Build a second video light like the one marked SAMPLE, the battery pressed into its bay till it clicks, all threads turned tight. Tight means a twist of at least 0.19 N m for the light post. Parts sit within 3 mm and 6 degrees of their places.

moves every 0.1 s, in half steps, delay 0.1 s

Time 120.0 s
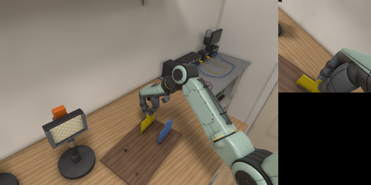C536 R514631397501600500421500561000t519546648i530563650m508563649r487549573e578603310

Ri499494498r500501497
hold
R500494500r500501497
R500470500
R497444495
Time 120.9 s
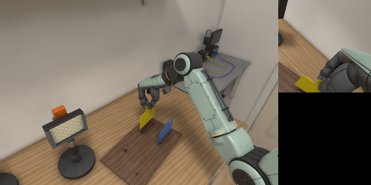C536 R511616391499600502422498562000t519546648i531563650m508563649r486551568e575602310

R458426433503504505500
R456426436501504504500
R451426439501504504500
R446426440501504504500
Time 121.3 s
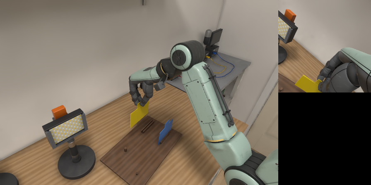C536 R502599377495600506424492564000t519546648i531563650m508563649r486551568e570602307

R442428441501504504500
R437428444499504504500
R434430449500504502500
R431432455500504502500
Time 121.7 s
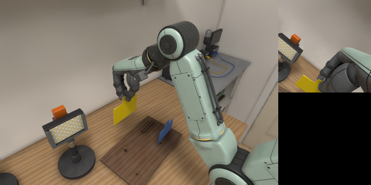C536 R489583364492599508427489567000t519546648i531563650m508563649r486551568e558598308

R426436458
R421438461500502502500
R416442464500504502500
R411450469498504501500
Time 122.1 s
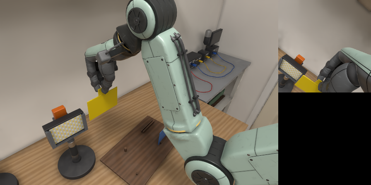C536 R473569354491599508429488569000t519546648i531563650m508563649r486551568e541588309

R405466475497504497500
R406486482495504495500
R425514488494504492500
R452538495494502492500
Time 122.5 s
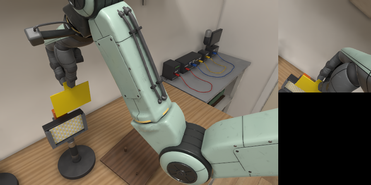C536 R453561348494600505431492572000t519546648i531563650m508563649r486551568e526576307

R477546501494502492500
R493538503495500495500
R500522502
R502508500
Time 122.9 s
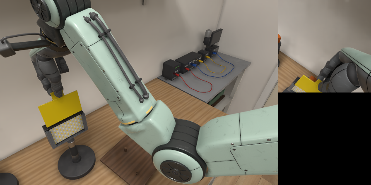C536 R446570347501600500432501573000t519546648i531563650m508563649r486551568e524575306

hold
hold
R500506498503502505500
R501510496506504508500
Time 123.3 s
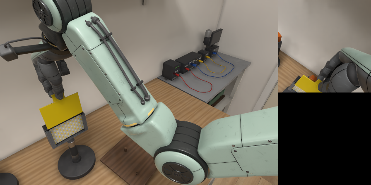C536 R446571347501600500431500573000t519546648i531563650m508563649r486551568e524575306

R503512497505502505500
R500510498
R498510501
R497506505498500501500
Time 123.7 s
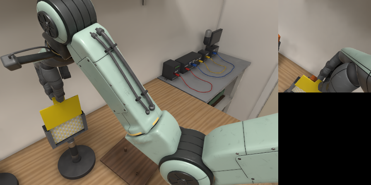C536 R446573347497600503433495574000t519546648i531563650m508563649r486551568e527579303

R498502510497500503500
R501500513495500505500
R504500509495500505500i498493497m500495498
R504500507
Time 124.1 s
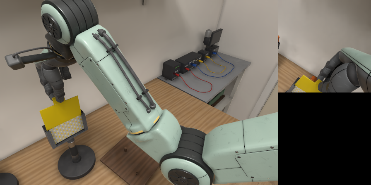C536 R445574349495600501433496574000t519546648i531563650m508563649r486551568e528579305

R505502505
hold
R499502498502500499500
R497504495505500495500
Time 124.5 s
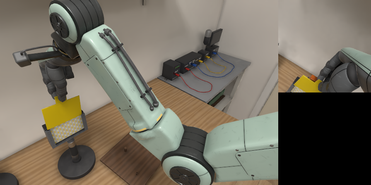C536 R446574350494600500433496574000t519546648i530562650m508563650r486551568e529580306

R496506491505500495500
R496508491503500497500
R499506496503500497500
R500502498
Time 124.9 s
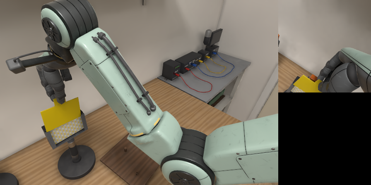C536 R445575348497600503433496574000t519546648i530562650m508564650r486551568e528580304

hold
hold
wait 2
R498502500
hold
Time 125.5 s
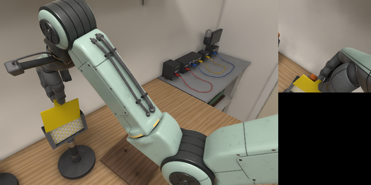C536 R446575348497600504433496574000t519546648i530562650m508564650r486551568e528580304

hold
hold
R500492500i499494498m499494497
R500484500
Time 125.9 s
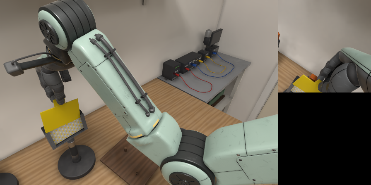C536 R445576348497600504433496574000t519546648i530562650m508564650r486551568e528580303

R500480500
R500482500
R500488500
hold
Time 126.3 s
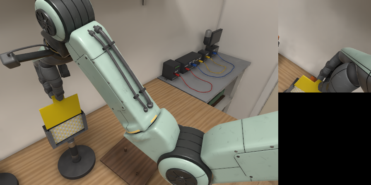C536 R445572348497600504433495574000t519546648i531562650m508563650r486551568e526578304

hold
hold
R505502495502500500500
R508504492506502501500
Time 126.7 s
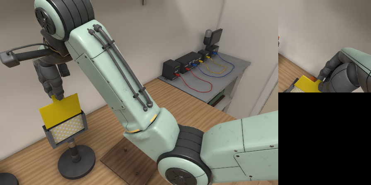C536 R445572348497600504433495574000t519546648i531562650m508563650r486551568e526577304

R504508493
R501510496
R498506501
R496504507500500502500
